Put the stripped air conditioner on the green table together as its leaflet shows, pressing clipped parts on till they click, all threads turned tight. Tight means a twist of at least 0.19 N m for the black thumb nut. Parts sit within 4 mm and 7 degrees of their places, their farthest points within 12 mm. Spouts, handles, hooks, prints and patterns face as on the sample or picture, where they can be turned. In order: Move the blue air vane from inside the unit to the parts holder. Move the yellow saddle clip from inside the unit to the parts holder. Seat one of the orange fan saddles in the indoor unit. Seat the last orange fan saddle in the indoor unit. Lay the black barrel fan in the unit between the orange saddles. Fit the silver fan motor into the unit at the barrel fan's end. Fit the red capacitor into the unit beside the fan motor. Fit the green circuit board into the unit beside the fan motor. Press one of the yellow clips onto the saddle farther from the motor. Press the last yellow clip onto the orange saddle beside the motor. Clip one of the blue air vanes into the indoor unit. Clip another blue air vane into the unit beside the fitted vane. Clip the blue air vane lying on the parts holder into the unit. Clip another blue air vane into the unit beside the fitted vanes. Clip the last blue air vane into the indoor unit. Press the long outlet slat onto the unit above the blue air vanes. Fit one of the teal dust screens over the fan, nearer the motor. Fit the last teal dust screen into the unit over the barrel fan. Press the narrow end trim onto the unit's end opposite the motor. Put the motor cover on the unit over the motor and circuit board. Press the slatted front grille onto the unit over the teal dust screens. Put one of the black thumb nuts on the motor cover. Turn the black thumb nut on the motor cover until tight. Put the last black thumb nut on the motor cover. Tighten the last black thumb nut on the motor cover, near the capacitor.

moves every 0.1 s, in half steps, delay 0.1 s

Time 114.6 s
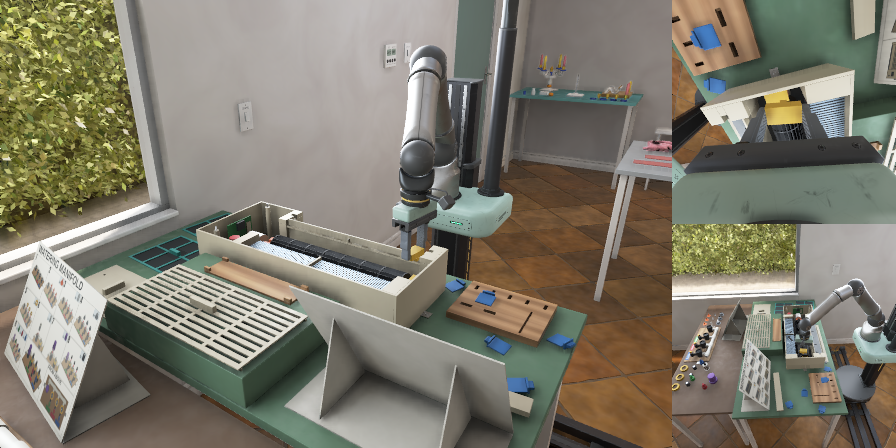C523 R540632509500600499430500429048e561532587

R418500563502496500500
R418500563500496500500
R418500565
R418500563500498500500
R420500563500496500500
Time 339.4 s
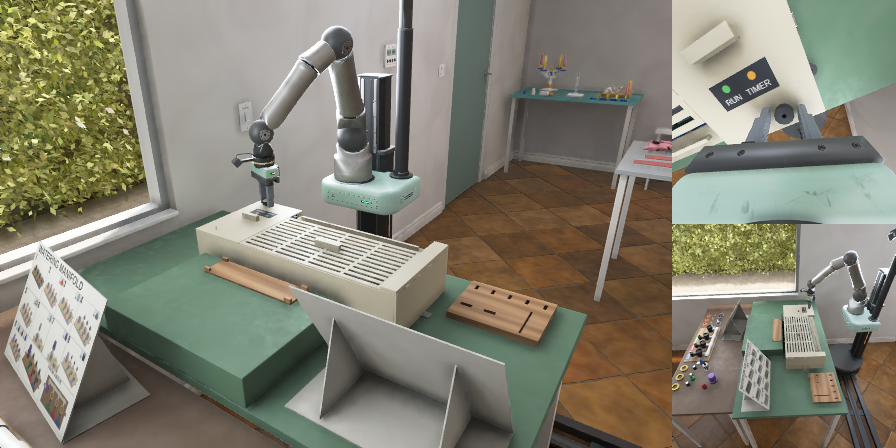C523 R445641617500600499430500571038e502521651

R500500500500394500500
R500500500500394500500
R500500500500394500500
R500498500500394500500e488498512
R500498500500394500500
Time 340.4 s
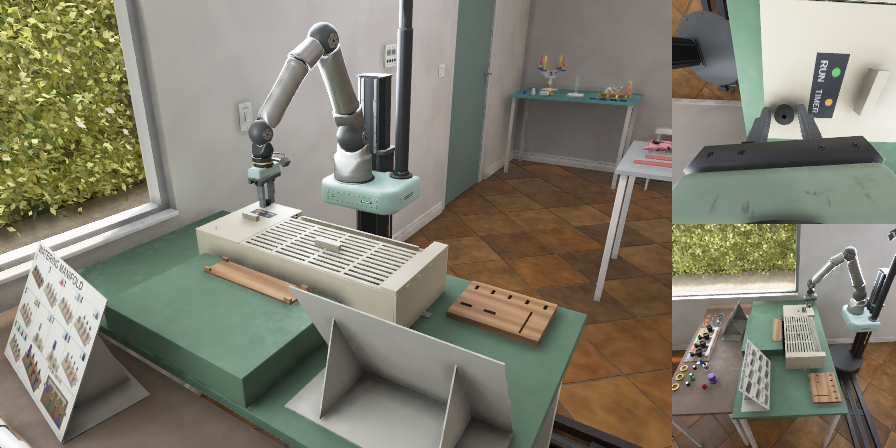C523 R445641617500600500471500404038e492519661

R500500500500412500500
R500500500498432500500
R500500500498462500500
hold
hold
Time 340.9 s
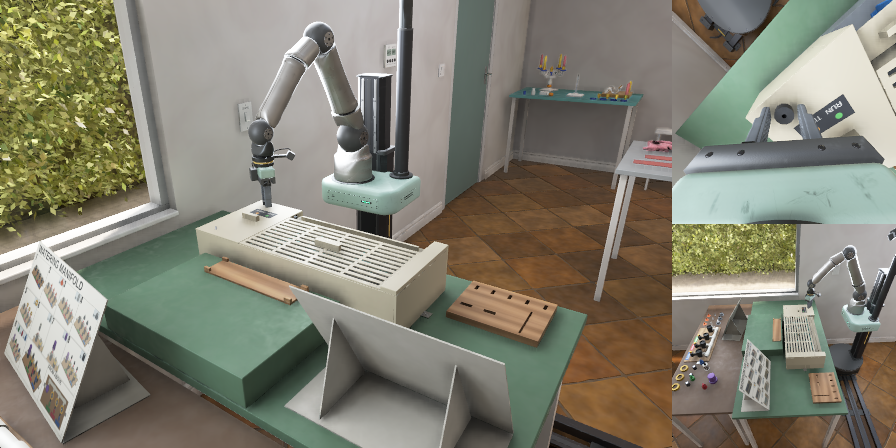C523 R445641617500600500533500406038e490519664

R500500502500500500482
hold
hold
hold
R500500500500502500493
hold
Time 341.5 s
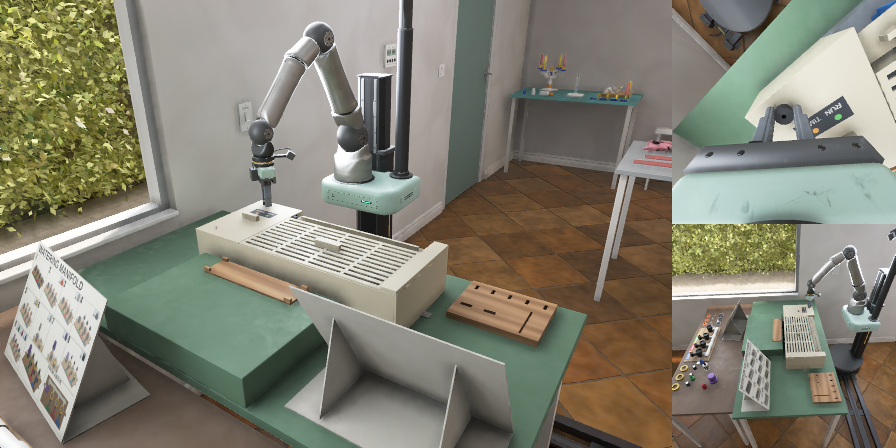C523 R445641617500600500533500406026e490519664

hold
R500500500500528500500
R500500500500558500500
R500500500500580500500e517502483
R500500500500598500500
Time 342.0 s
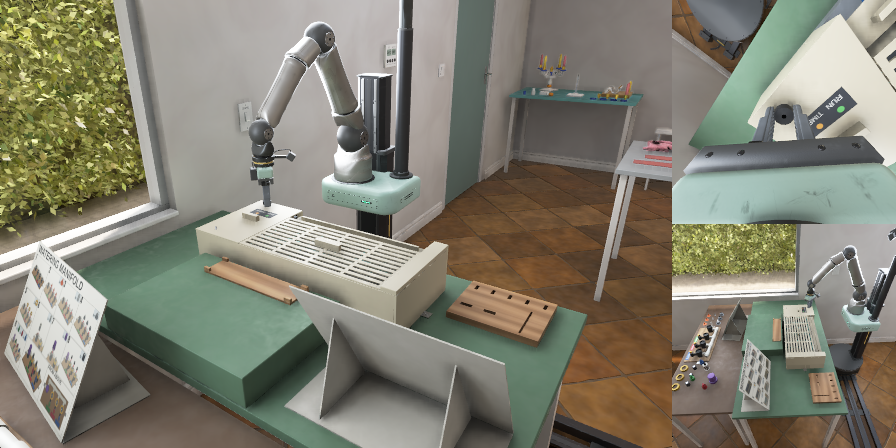C523 R445641617500600500503500400026e492519662

R500500500500606500500
R500500502500606500500
R500500502500606500500
R500500502500606500500
R500500502500608498500
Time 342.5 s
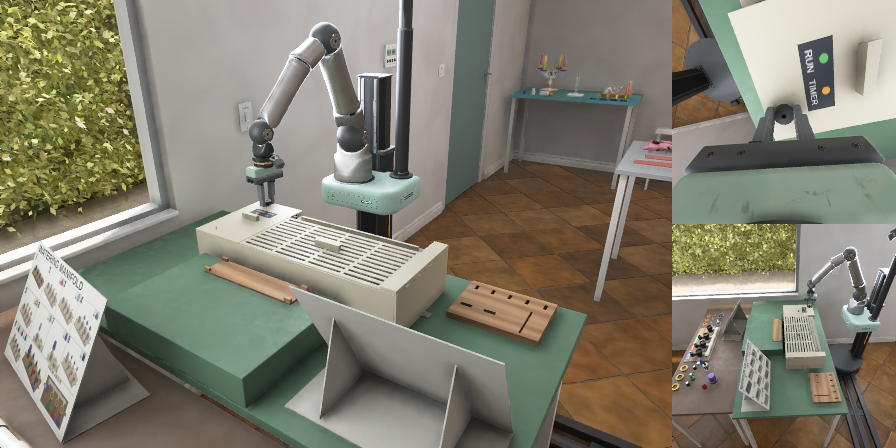C523 R445641617500600500417499445026e496519658

R500500502500608498500e521506479
R500500502500606500500
R500500502500606500500
R500500502500606500500
R500500502500606500500
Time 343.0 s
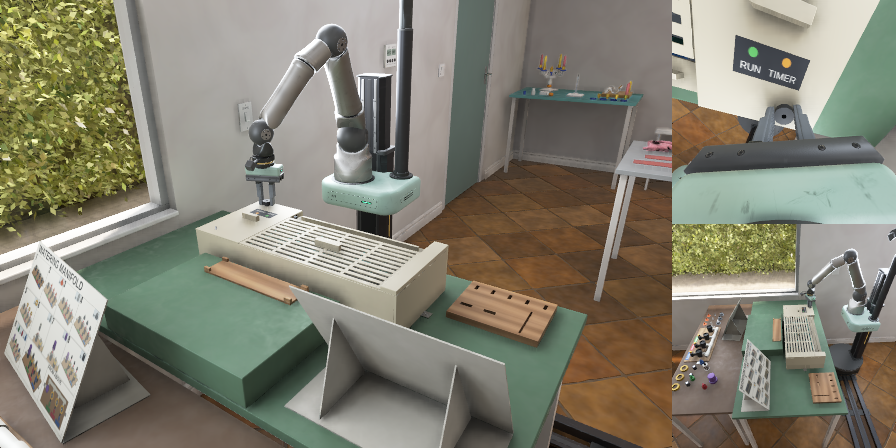C523 R445641617500600500410500544026e501521652

R500500502500608498500
R500500502500608498500e523510473
R500500502500606500500
R502500500500606500500
R500500500500606500500
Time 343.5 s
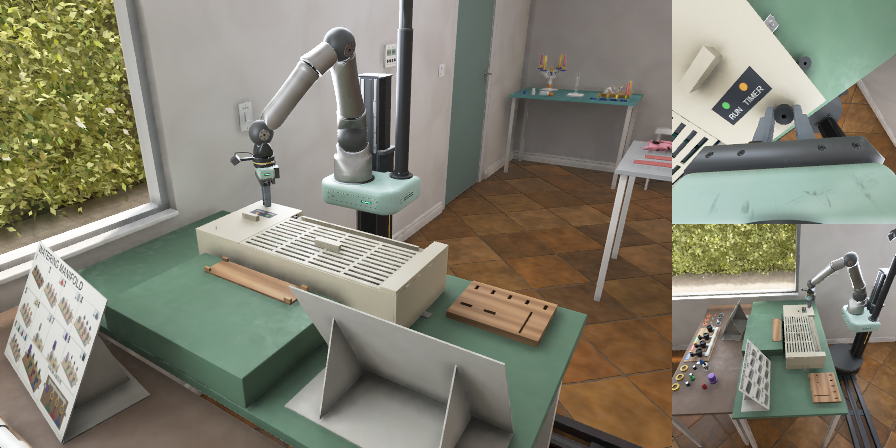C523 R444641617500600500492500600026e508524645

R500500500500606500500e529518467
R500500500500606500500
R500500500500606500500
R500500500500608500500
R500500500500606500500e533530461
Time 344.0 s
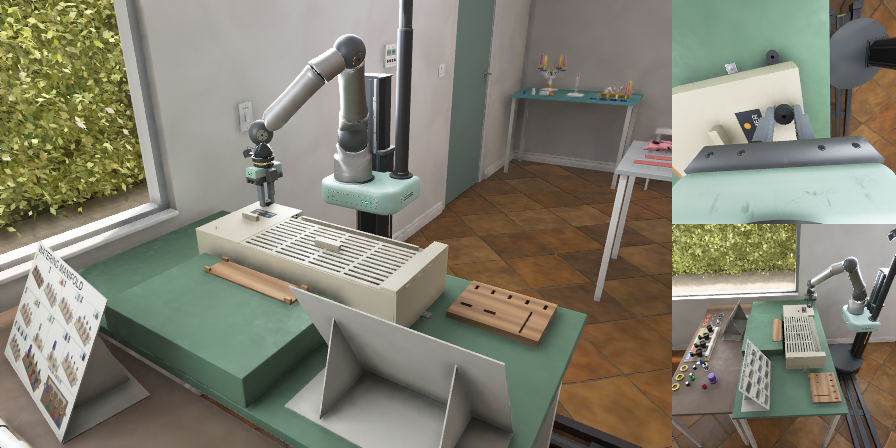C523 R445641617500600500581500558026e515529636

R500500500500606500500
R500500500500606500500
R500500500500606500500
R500500500500606500500e530542459
R500500500500606500500
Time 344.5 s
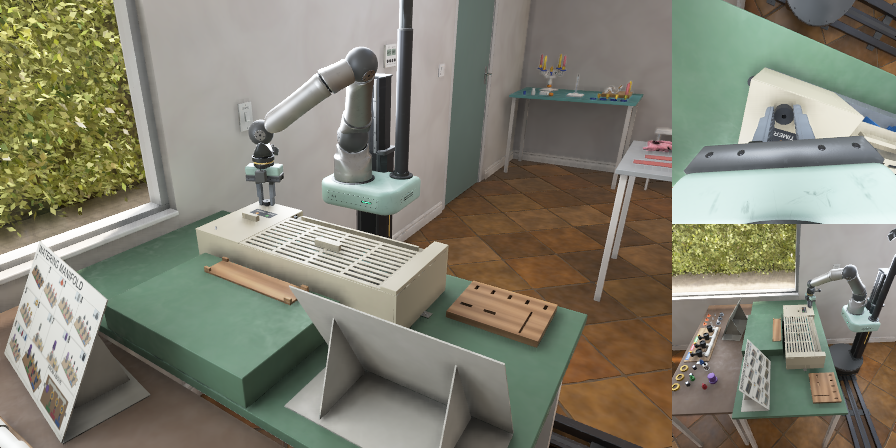C523 R445641617500600500592500460026e524539625

R500500500500604500500
R500500500500590500500
R500500500500568500512
R500500500500536500500
R500500500500512500500
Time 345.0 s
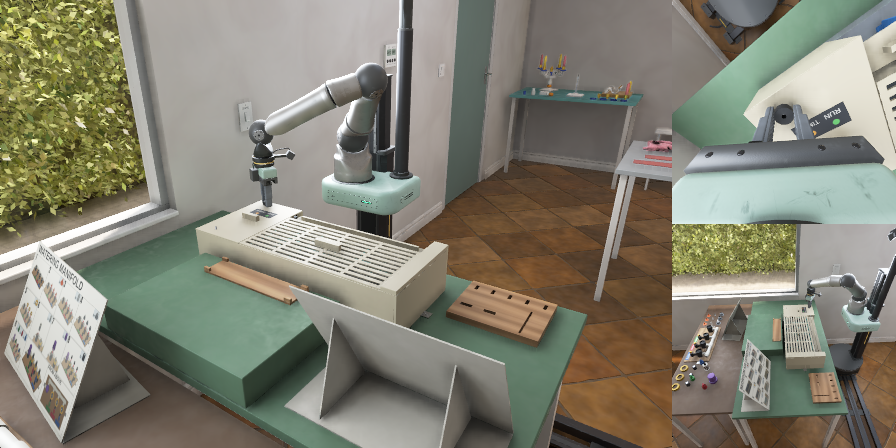C523 R445641617500600500534500406038e528547619

hold
hold
hold
R500500500500472500500
R500500500500440500500e491480514
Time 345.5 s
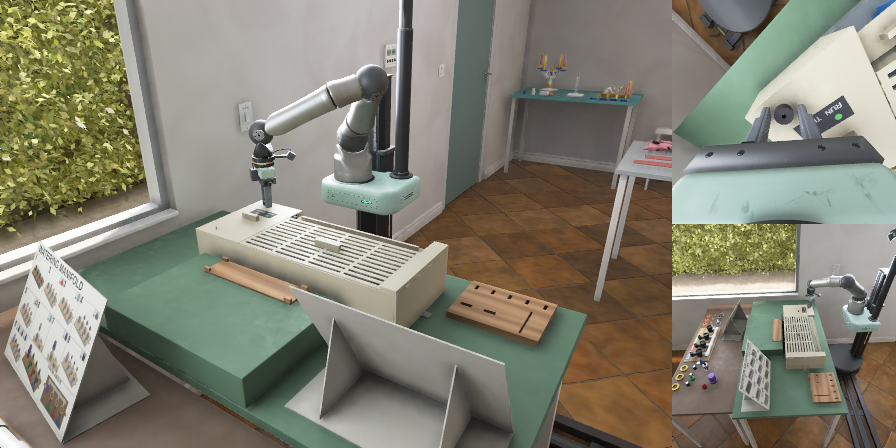C523 R445641617500600500540500408038e528546619

R498498502500418500500
R500500500502402500500
R500500500500396500500
R500500500500394500500
R500500500500392500500
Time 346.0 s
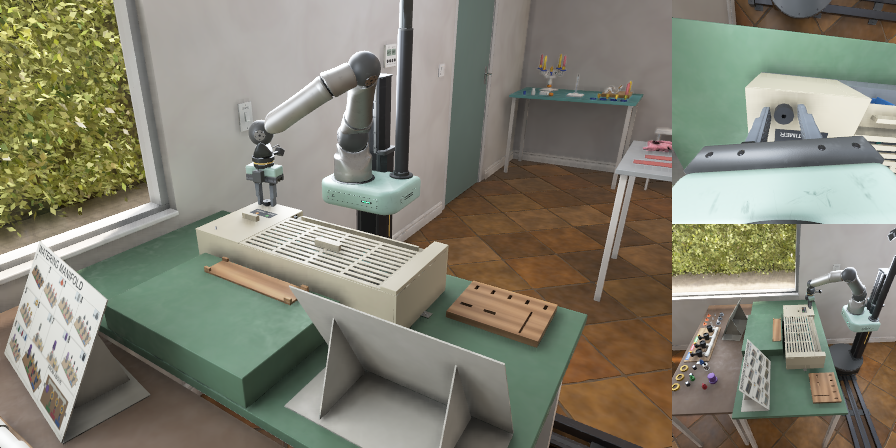C523 R445641617500600500597500477038e522536628

R500500500500392500500e475466535
R500498500500394500500
R500500500500394500500
R500500502500394500500
R500500500500394500500
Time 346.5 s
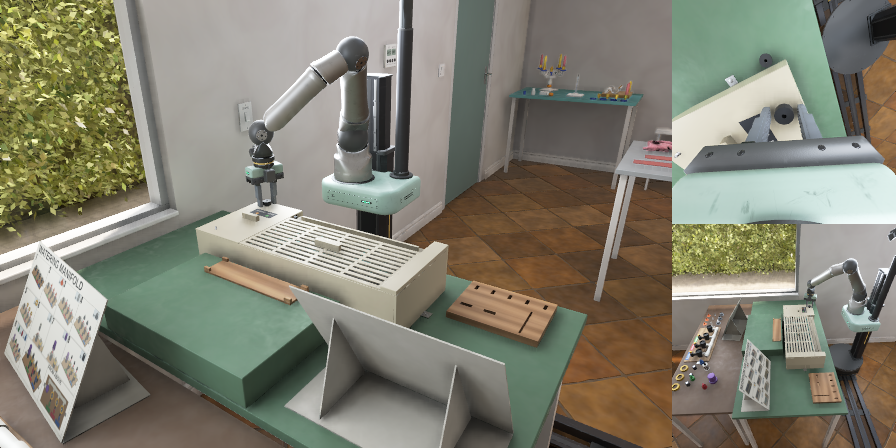C523 R445641617500600500570500572038e513527638

R500500500500394500500e473482531
R500500500500394500500
R500500500500394500500
R500498500500394500500
R500500500500394500500
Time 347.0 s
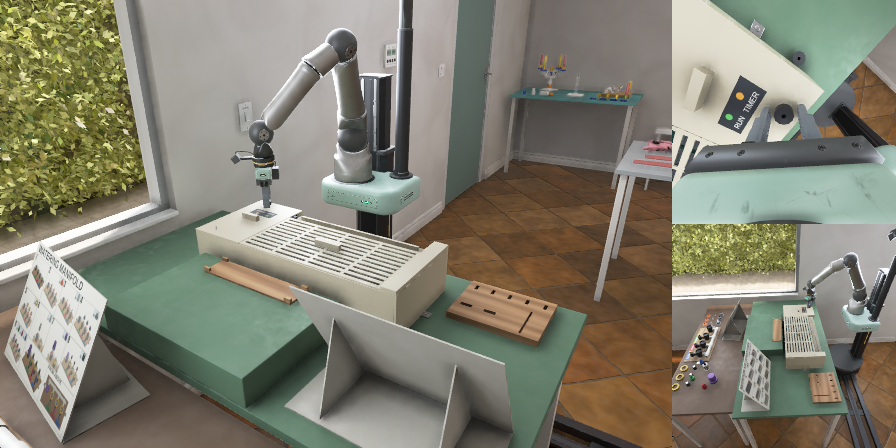C523 R444641617500600500474500597038e506522647

R502500500500394500500e479492519
R500500500500394500500
R500500500500394500500
R500500502500394500500
R500500500500394500500
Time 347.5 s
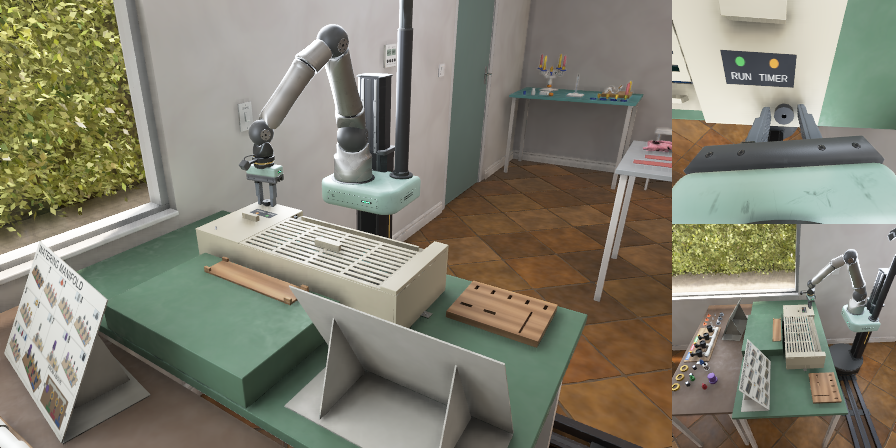C523 R445641617500600500404500527038e499520654

R500500500500394500500
R500500500500394500500
R500500500500394500500
R500500500500394500500e490498512
R500500500500394500500
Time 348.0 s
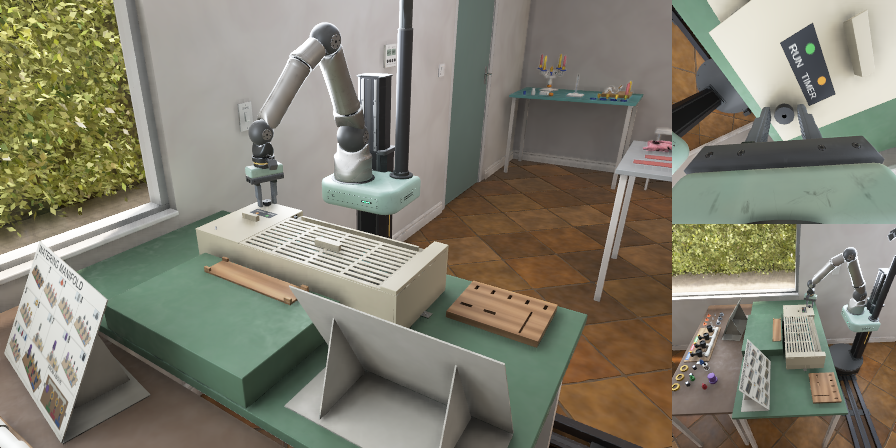C523 R444641617500600500427500431038e495519658

R500500500500392500500
R498500500500394500500
R500500500500398500500
R502500500500412500500
R500500500500432500500
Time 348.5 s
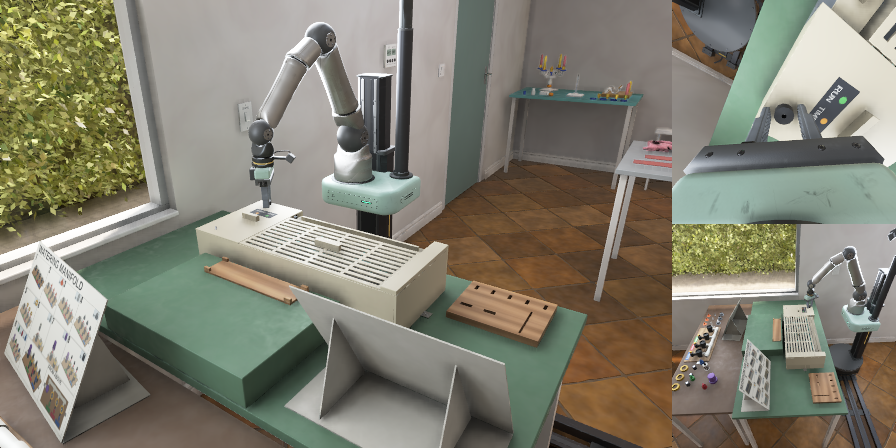C523 R445641617500600500516500401038e490519662

R500500500500462500500
hold
hold
R500500500500500500482
hold
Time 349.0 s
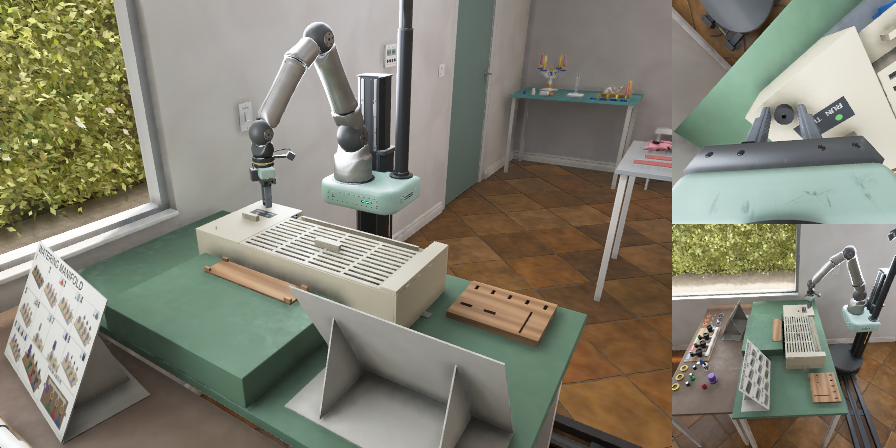C523 R445641617500600500533500405026e490519663

hold
hold
R500500500500500500493
R500500500500500500504
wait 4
R500500500500528500490
R500500500500558500500
R500500500500582500500
R500500500500600500500e519500483
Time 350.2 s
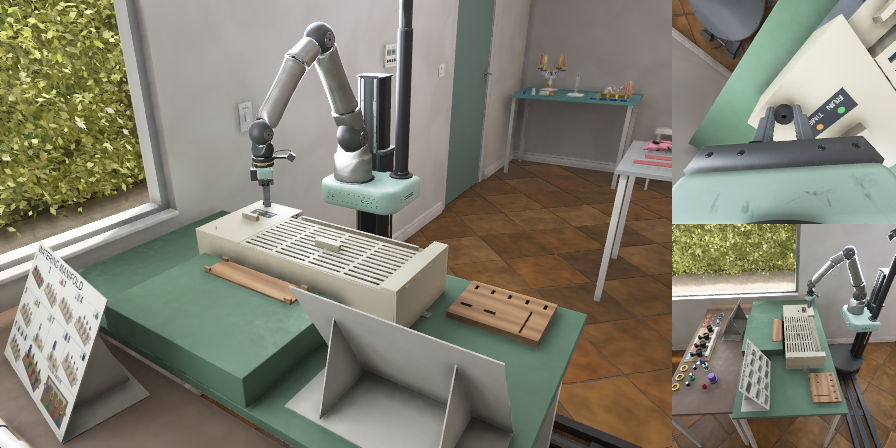C523 R445641617500600500503500400026e491519662

R500500500500606500500
R500500500500606500500
R500500502500606500500
R500500502500606500500
R500500502500606500500
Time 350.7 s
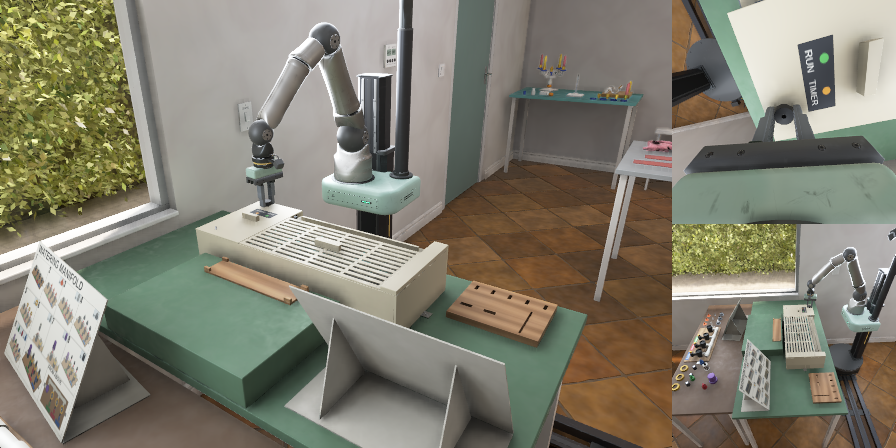C523 R445641617500600500416500445026e495519657

R500500502500606500500e523504481
R500500502500606500500
R500500502500608500500
R500500502500608500500
R500500502500606500500
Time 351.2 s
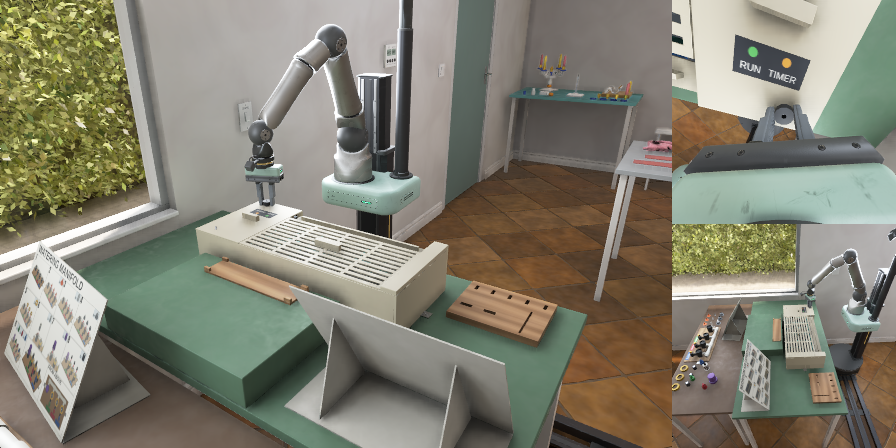C523 R445641617500600500410501544026e501521652

R500500502502606500500e527508475
R500500502502606500500
R500500502502606500500
R500500502502608500500
R500500500502608500500e531516465
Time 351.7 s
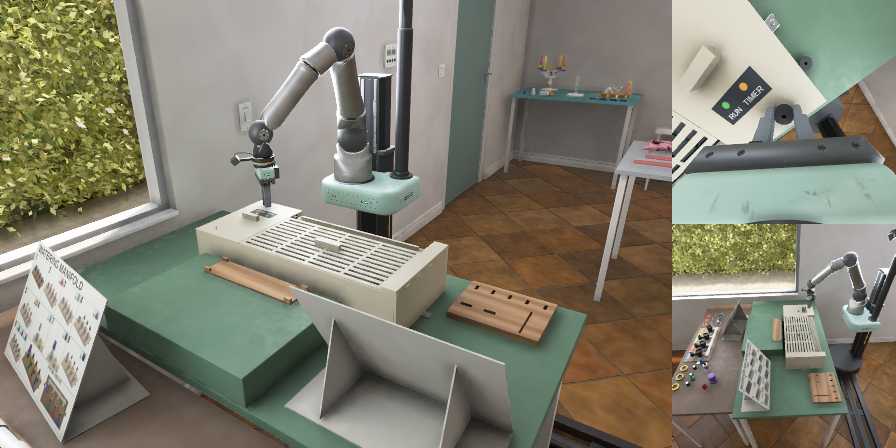C523 R445641617500600499492501600026e507524645

R500500500502606500500
R500500500502606500500
R500500500502606500500
R500500500502606498500e534528459
R500500500500606498500
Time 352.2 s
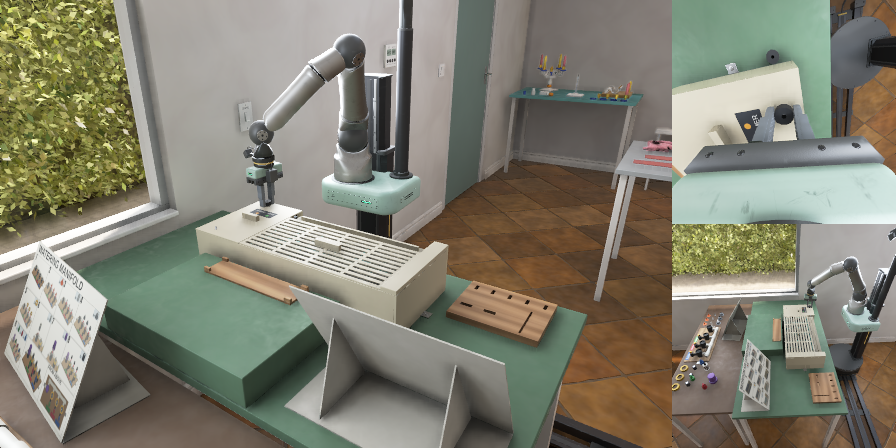C523 R445641617500600499581501558026e516529636

R500500500500606500500
R500500500500606498500
R500500500500606498500e530542457
R500500500500606498500
R500500500500606498500
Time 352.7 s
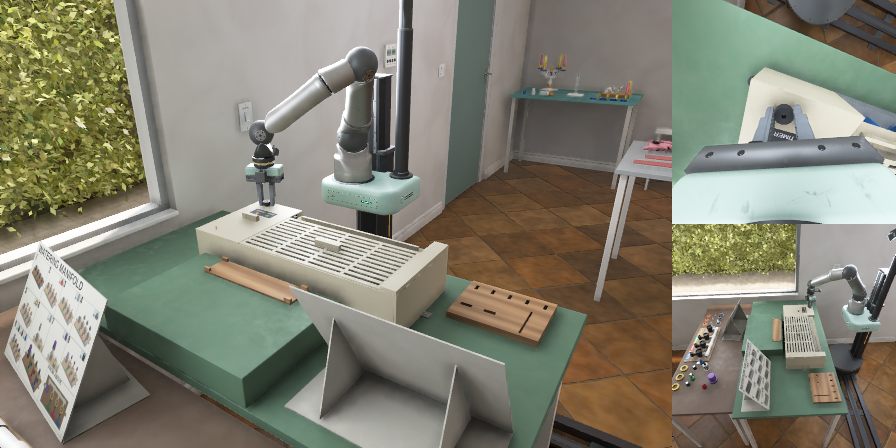C523 R445641617500600499592500460026e524540625

R500498500500604498500
R500498500500590498500
R500498500500568498500
R500498500500536498500
hold
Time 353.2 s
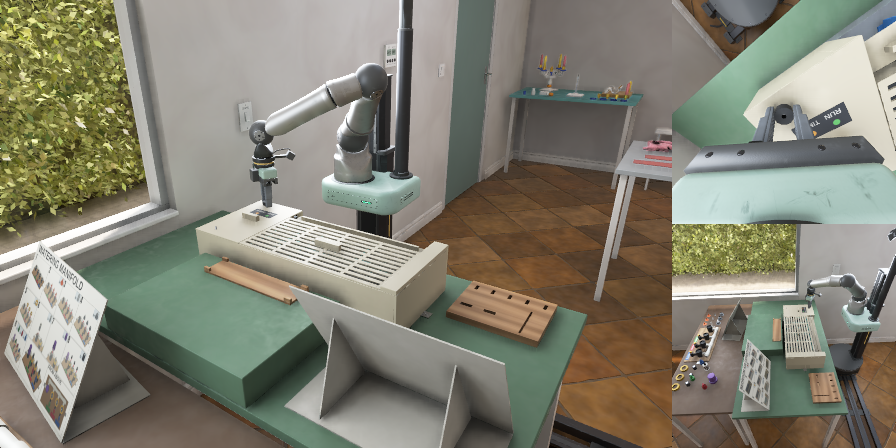C523 R445642617500600500534500406026e528548618

R500498500500502500500
hold
hold
R500498500500500500512
hold
hold
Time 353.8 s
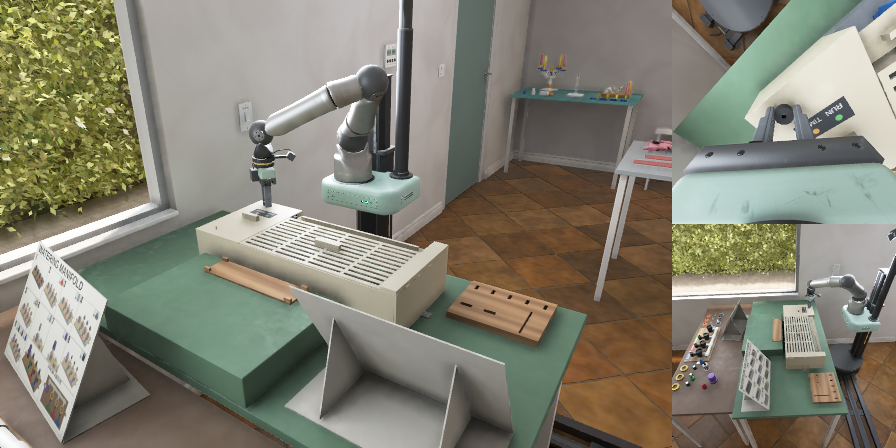C523 R445641617500600500532500405038e528548619

hold
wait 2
R500502500500496500500
R500502500500476500500e496496502
R500500500500452500500
R500500500500430500500
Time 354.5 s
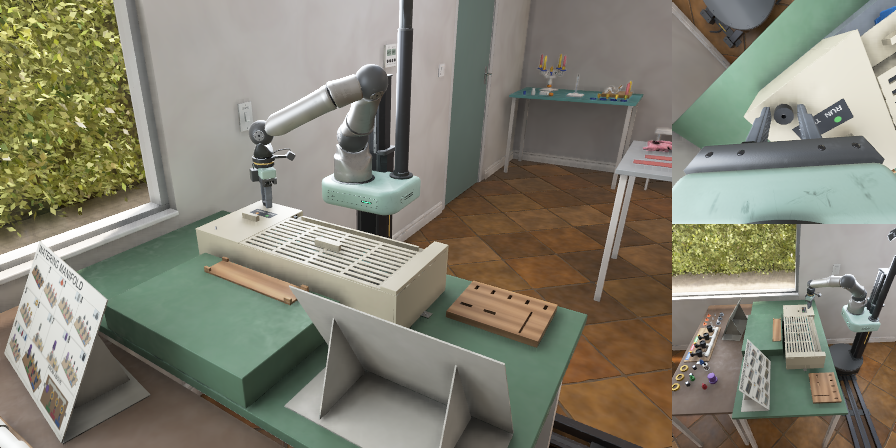C523 R445641617500600500545500411038e527546620

R500500502500414500500
R500498500500408500500
R500498500500406500500e479468529
R500500500500406500500
R500500500500406500500
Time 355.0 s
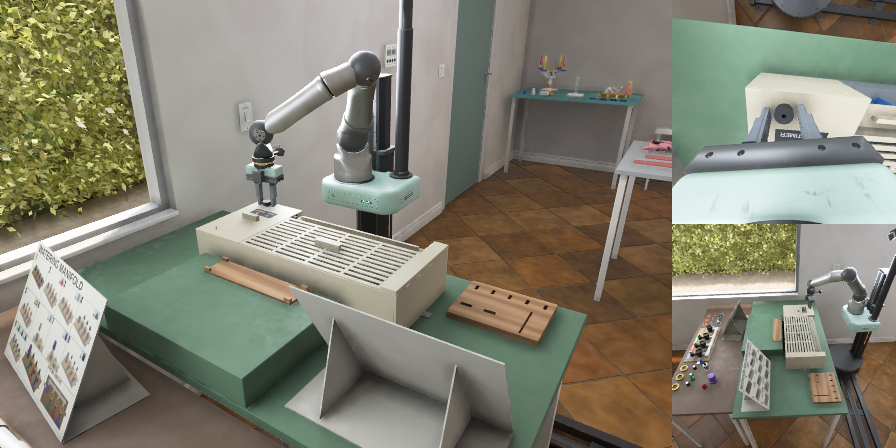C523 R445641617500600500597500474038e522536628

R500500500500406500500
R500500500500408500500
R500500500500408500500
R500500500500406500500
R500500500500406500500e477482527
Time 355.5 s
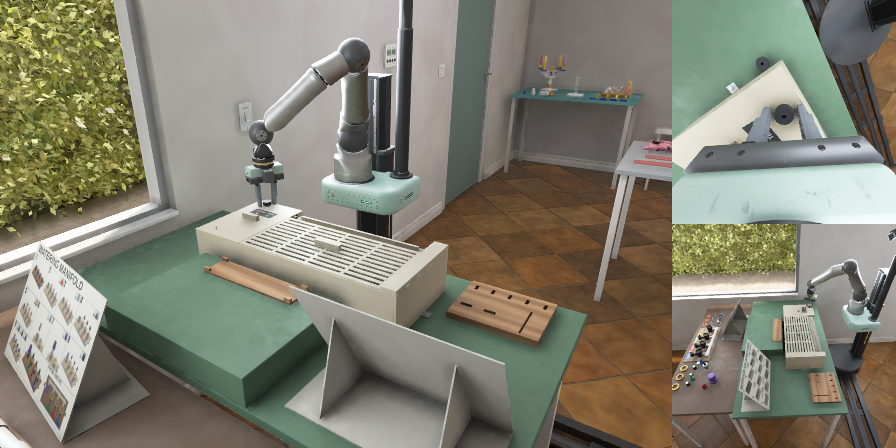C523 R445641617500600500580500560038e514528638

R500500500500410500500
R500500500500424500500
R500498500500440500500
R500500500500466500500
hold
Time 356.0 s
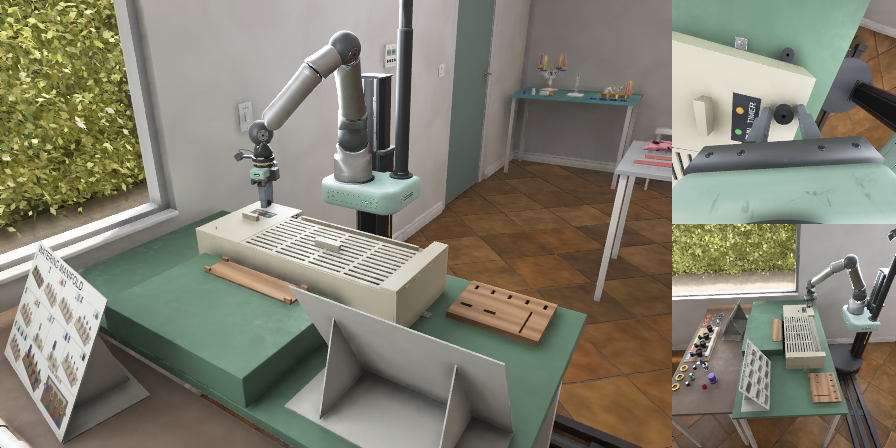C523 R445641617500600500521500598038e509525643

hold
R500500500500502500482
hold
hold
hold
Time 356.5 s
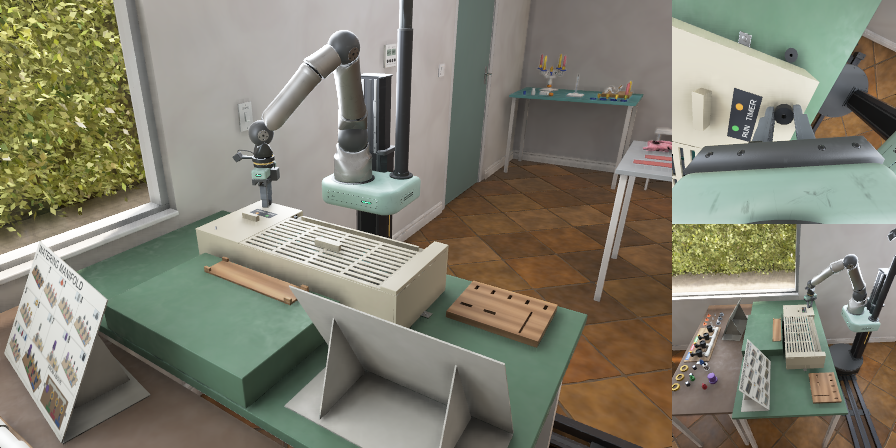C523 R445641617500600500520500598026e509525643

hold
R500500500500500500493
R500500500500500500504
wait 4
R500500500500524500490
R500500500500550500500
R500500500500572500500
R500500500500584500500e527518469
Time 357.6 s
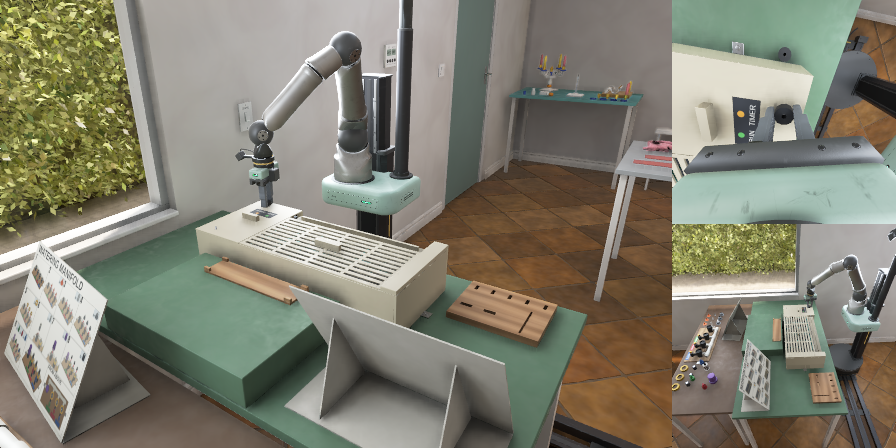C523 R445641617500600500550500586026e511526641

R500500500500488500500
hold
hold
hold
hold
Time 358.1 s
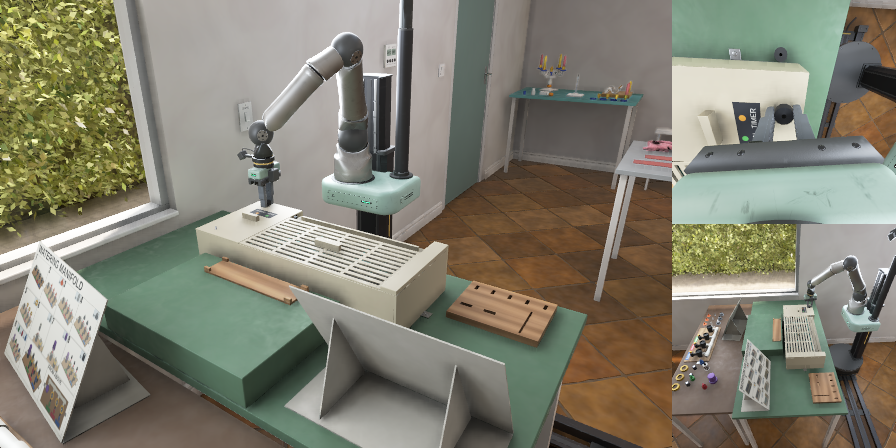C523 R445641617500600500547500588026e511526640

R500500500500522500500
R502500500500544500500
R502500500500546500500
R502500500500540500500
R500500502500532500500
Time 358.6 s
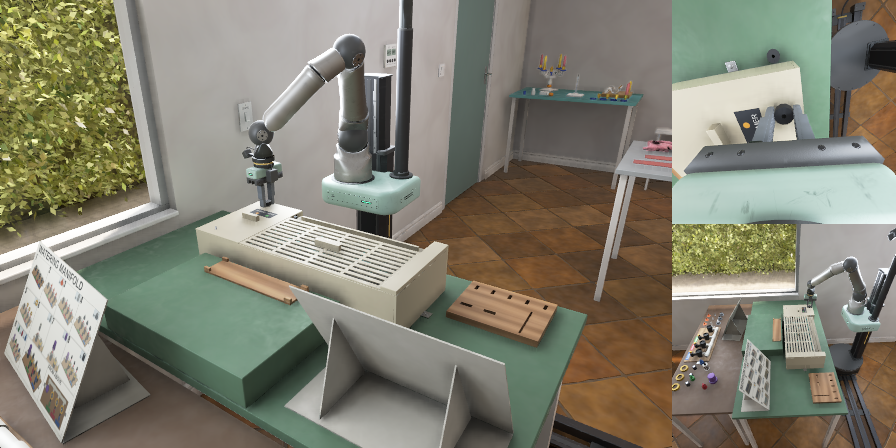C523 R445641617500600500570500571026e513528638

R500500502500522500500
R500500502500516500500
R500500502500512500500
hold
hold
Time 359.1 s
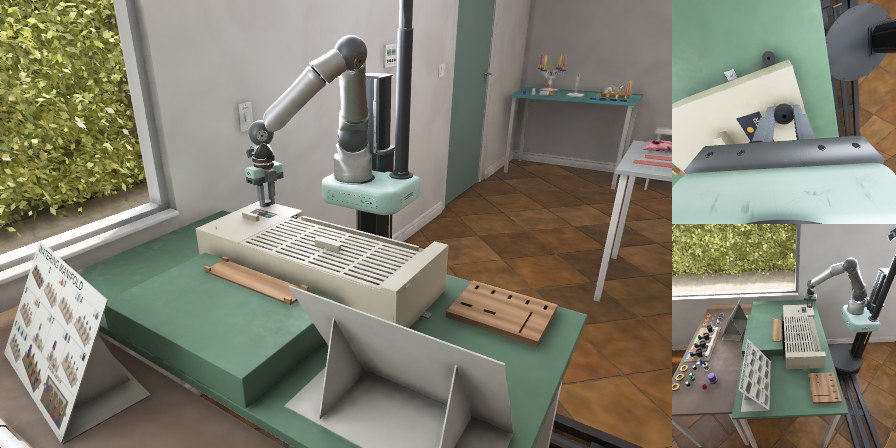C523 R445642617500600500576500564026e514528637

R502500502500506500514
hold
R500500500
hold
hold
hold
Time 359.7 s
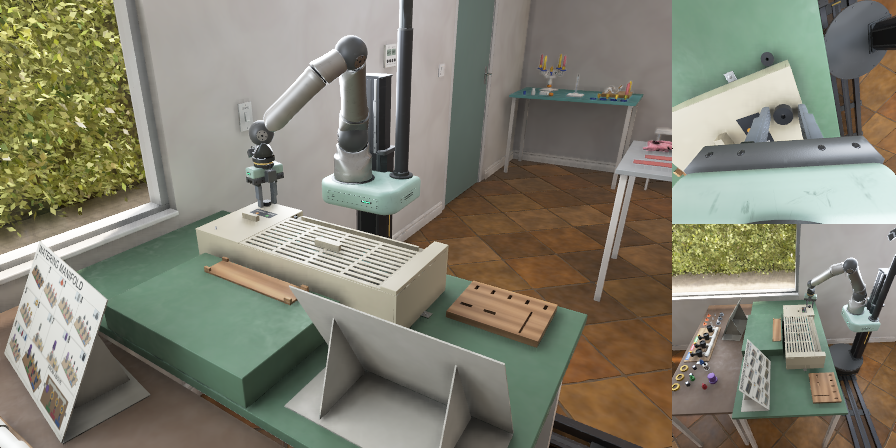C523 R445642618500600500578500562040e514528637

R500488500
R500472500
R500454500498492500500
R496442502498480498500
R492454504496462496500
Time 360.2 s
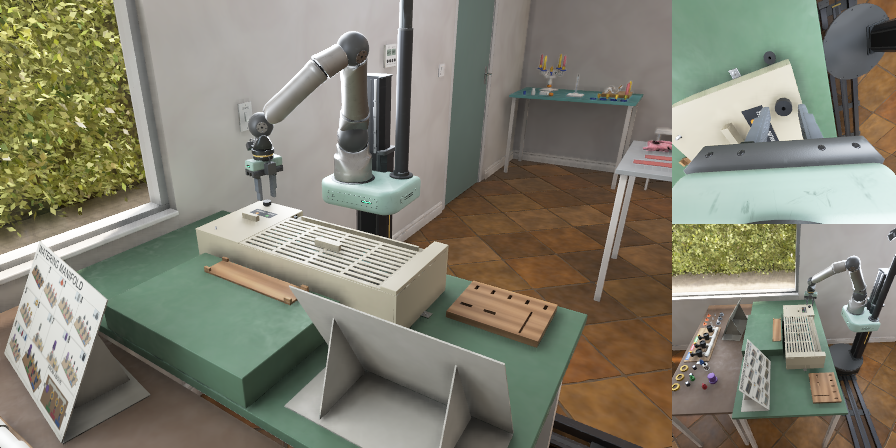C523 R445632618501600499573500568040e516524643

R488474504494446496500
R488486506492438496500
R490490506492436496500
R490494506492436496500
R490498506490436496500
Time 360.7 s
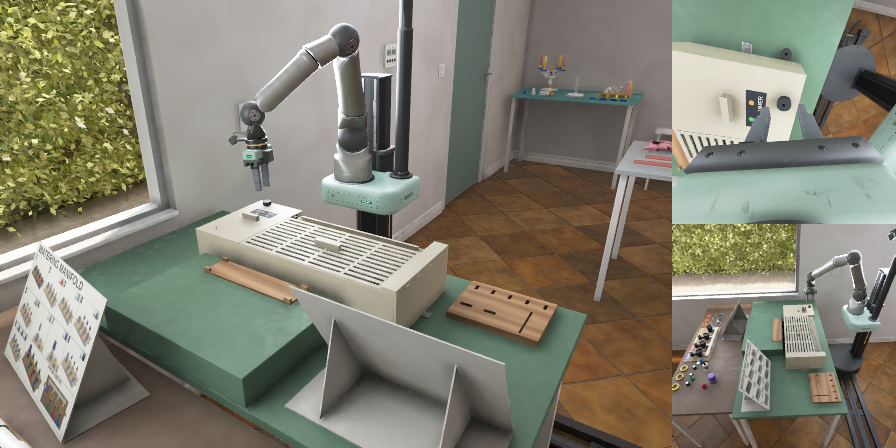C523 R441628619507600494524504597040e507520652

R488500506488438498500e474500509
R488504504488438498500
R492508504488436498500
R492510506486436499500
R490510506486438501500
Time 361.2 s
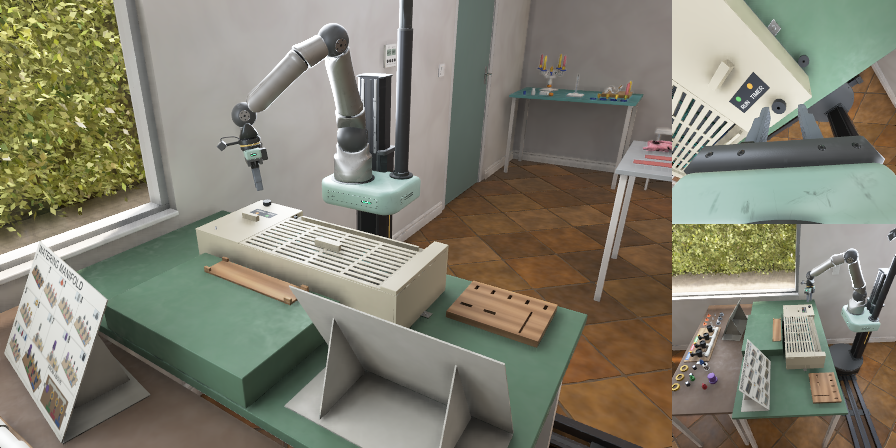C523 R439629621514598489464516592040e499520655

R490510504486438501500
R492510504484438501500
R492510506482438501500
R490510506482438501500
R490510504482438503500
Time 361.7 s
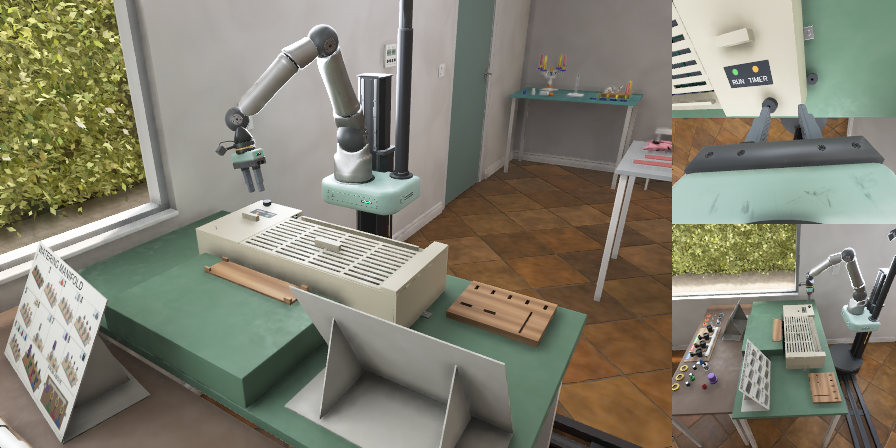C523 R436632622521596484419527552040e491521657

R490510504480438503500e476508501
R490510506480440503500
R490512504478440505500
R490510506476440507500
R490510506476440507500
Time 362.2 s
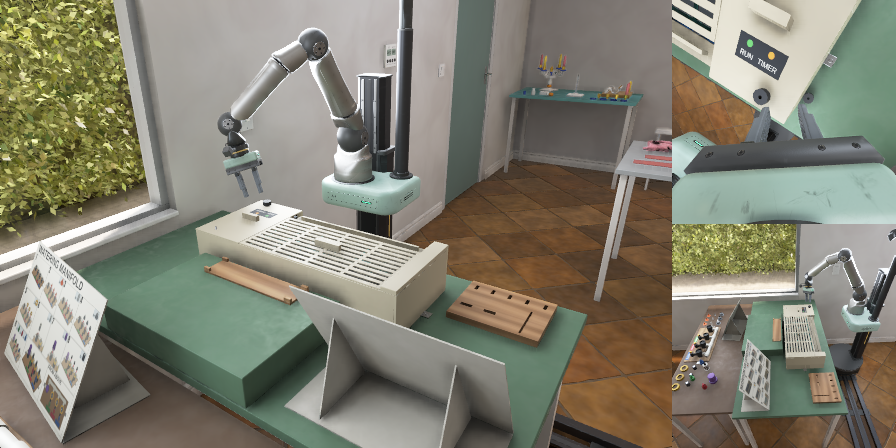C523 R433635623528594479404527492040e484523658

R490512506476440507500
R490514506474442509500
R490512506474442509500
R490510506476444509500
R490510504476446507500e474514501
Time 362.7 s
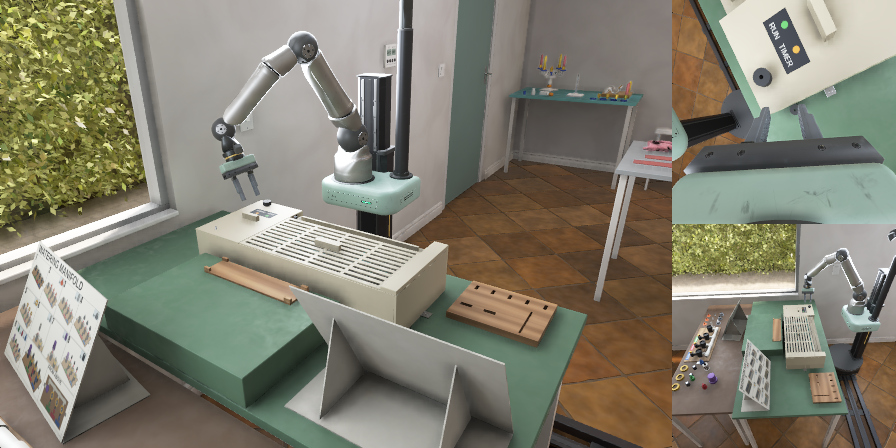C523 R430638625534590474423511437040e475526661

R492508504480458505500
R494506502486472503500
R498504502492482504500
R498504502496490502500
hold
